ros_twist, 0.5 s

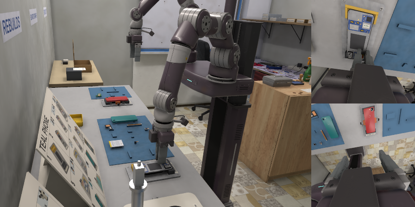R 345 -228 283, 0 0 -100, 0 -100 0, 94. L 398 386 35, 0 0 -100, 0 -100 0, 13. Base. Camera 690 1092 534, -32 -88 -35, -94 32 6

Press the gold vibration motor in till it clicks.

right_twist: {linear: {x: 0.000, y: 0.000, z: 0.000}, angular: {x: 0.00, y: 0.00, z: 0.00}}
right_gripper: {position: 0.094}
left_twist: {linear: {x: -0.015, y: -0.020, z: 0.014}, angular: {x: 0.00, y: 0.00, z: 0.00}}
left_gripper: {position: 0.013}
cmd_vel: {linear: {x: 0.000, y: 0.000}, angular: {z: 0.000}}
